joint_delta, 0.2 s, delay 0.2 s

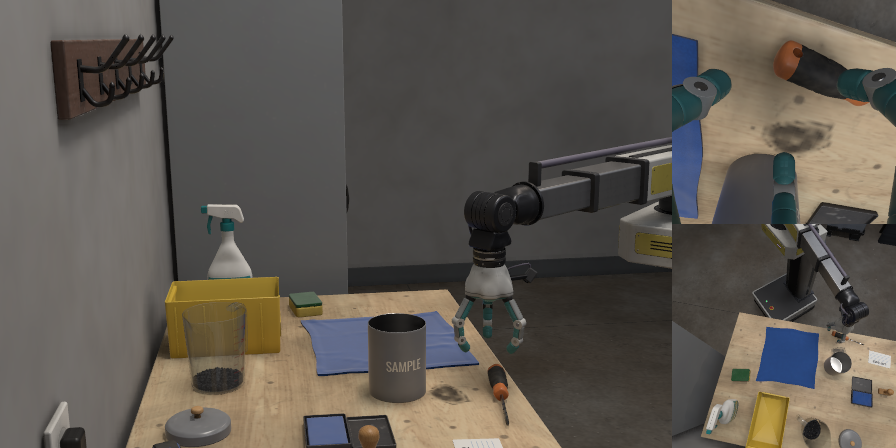R joints -81 151 151 0 -90 -41, 171 732 85, 0 0 -100, -52 85 0, 78, tips 0 -47 146, 41 24 147, -41 24 147. Torso joints 751. Camera -578 2036 648, 63 -74 -22, -76 -65 -2

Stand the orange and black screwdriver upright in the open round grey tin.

R488496496500500472501t500500500i500500500m500500500
